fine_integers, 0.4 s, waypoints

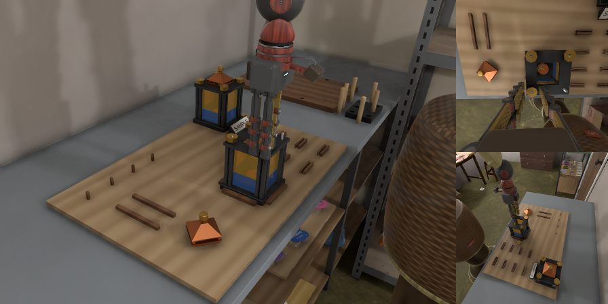R 390 276 157, 0 0 -100, 18 -98 0, 35. Camera -21 871 546, 56 -66 -50, -74 -67 5
38961,27634,15699,31279,2894,-69,3484

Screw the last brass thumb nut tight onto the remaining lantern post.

38942,27647,16059,27115,15799,-85,3484
